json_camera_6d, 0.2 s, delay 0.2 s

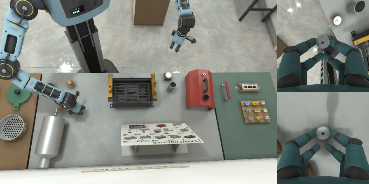R -393 119 1191, -8 35 93, 97 23 -1, 23, tips 19 -19 131, 19 20 131, -19 14 130, -19 -14 130. L 226 -277 1131, -7 34 94, -45 83 -34, 21, tips 19 18 131, 19 -19 131, -19 -6 127, -19 6 126. Base. Camera 2026, 8 -35 -93
{"right": {"position": [-0.393, 0.119, 1.191], "rotation": [0.217, -0.908, 0.358, 0.973, 0.230, -0.006], "gripper": 0.023, "thumb": [0.019, -0.019, 0.131], "index": [0.019, 0.020, 0.131], "middle": [-0.019, 0.014, 0.130], "ring": [-0.019, -0.014, 0.130]}, "left": {"position": [0.226, -0.277, 1.131], "rotation": [0.889, 0.446, -0.099, -0.452, 0.826, -0.336], "gripper": 0.021, "thumb": [0.019, 0.018, 0.131], "index": [0.019, -0.019, 0.131], "middle": [-0.019, -0.006, 0.127], "ring": [-0.019, 0.006, 0.126]}, "base": [0.000, 0.000, 0.000]}

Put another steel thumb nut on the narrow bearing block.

{"right": {"position": [-0.393, 0.115, 1.181], "rotation": [0.217, -0.908, 0.358, 0.973, 0.230, -0.006], "gripper": 0.006, "thumb": [0.019, -0.004, 0.125], "index": [0.019, -0.004, 0.121], "middle": [-0.019, -0.004, 0.122], "ring": [-0.019, 0.003, 0.122]}, "left": {"position": [0.227, -0.277, 1.131], "rotation": [0.889, 0.446, -0.099, -0.452, 0.826, -0.336], "gripper": 0.007, "thumb": [0.019, 0.003, 0.125], "index": [0.019, 0.006, 0.120], "middle": [-0.019, 0.003, 0.123], "ring": [-0.019, -0.003, 0.122]}, "base": [0.000, 0.000, 0.000]}
